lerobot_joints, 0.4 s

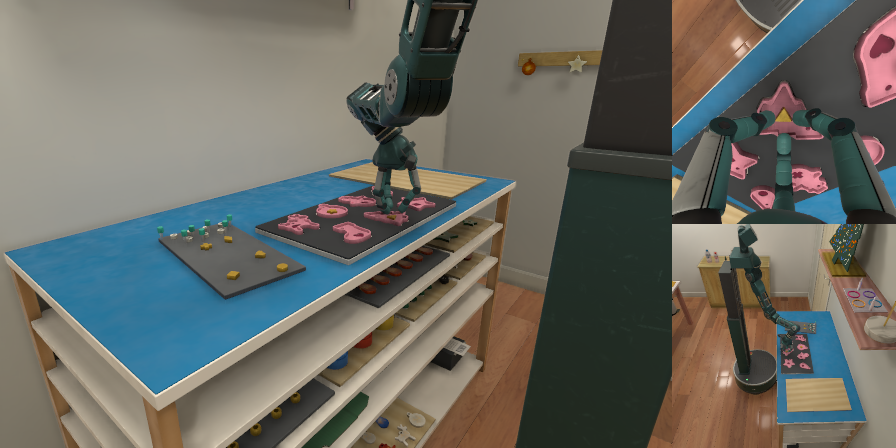R joints 35 20 70 -35 -109 -65, 349 -264 828, 0 0 -100, 92 39 0, 26, tips 0 -21 153, 18 11 153, -18 11 153. Torso joints 772. Base. Camera -139 509 1115, 61 -71 -34, -76 -65 -1
{"j1.pos": 35.2, "j2.pos": 19.7, "j3.pos": 69.7, "j4.pos": -35.5, "j5.pos": -109.4, "j6.pos": -64.5, "grip.pos": 17, "thumb_x.pos": 0.0, "thumb_y.pos": -21.0, "thumb_z.pos": 152.5, "index_x.pos": 18.3, "index_y.pos": 10.6, "index_z.pos": 152.9, "middle_x.pos": -18.2, "middle_y.pos": 10.5, "middle_z.pos": 152.9, "t1.pos": 772.0, "forward.pos": 0.0, "left.pos": 0.0, "turn_left.pos": 0.0}

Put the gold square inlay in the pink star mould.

{"j1.pos": 30.3, "j2.pos": 15.2, "j3.pos": 80.9, "j4.pos": -37.8, "j5.pos": -113.3, "j6.pos": -71.0, "grip.pos": 12, "thumb_x.pos": 0.0, "thumb_y.pos": -18.2, "thumb_z.pos": 153.0, "index_x.pos": 15.8, "index_y.pos": 9.1, "index_z.pos": 152.7, "middle_x.pos": -15.8, "middle_y.pos": 9.1, "middle_z.pos": 152.7, "t1.pos": 771.9, "forward.pos": 0.0, "left.pos": 0.0, "turn_left.pos": 0.0}
